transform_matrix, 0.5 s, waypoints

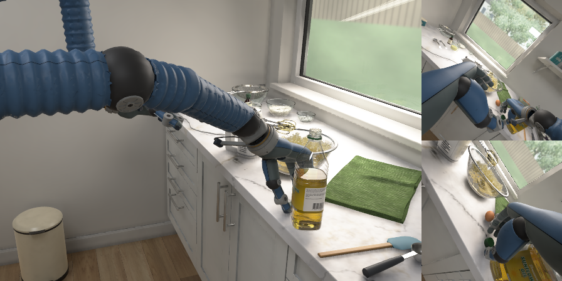R 978 -13 30, 21 -25 -95, 91 40 9, 49, tips 25 38 198, 42 113 200, 11 113 200, -18 64 107. L 726 206 238, 59 -73 -34, -78 -63 0, 115, tips 26 -4 198, 41 -145 200, 11 -145 199, -18 -65 106. Camera 377 -911 580, 33 88 -33, 94 -35 2
right matrix: -0.359 0.910 0.206 0.978 0.879 0.404 -0.251 -0.013 -0.312 0.090 -0.946 0.030; gripper: 0.049; thumb: 0.025 0.038 0.198; index: 0.042 0.113 0.200; middle: 0.011 0.113 0.200; ring: -0.018 0.064 0.107
left matrix: 0.215 -0.778 0.591 0.726 -0.261 -0.629 -0.732 0.206 0.941 0.003 -0.338 0.238; gripper: 0.115; thumb: 0.026 -0.004 0.198; index: 0.041 -0.145 0.200; middle: 0.011 -0.145 0.199; ring: -0.018 -0.065 0.106

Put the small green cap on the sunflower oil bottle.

right matrix: -0.359 0.908 0.217 0.981 0.880 0.407 -0.247 -0.015 -0.312 0.102 -0.944 0.029; gripper: 0.039; thumb: 0.027 0.042 0.198; index: 0.042 0.106 0.200; middle: 0.011 0.106 0.200; ring: -0.018 0.064 0.106
left matrix: 0.216 -0.777 0.591 0.727 -0.262 -0.629 -0.732 0.206 0.941 0.003 -0.339 0.238; thumb: 0.027 -0.004 0.198; index: 0.042 -0.145 0.200; middle: 0.011 -0.145 0.200; ring: -0.018 -0.065 0.107
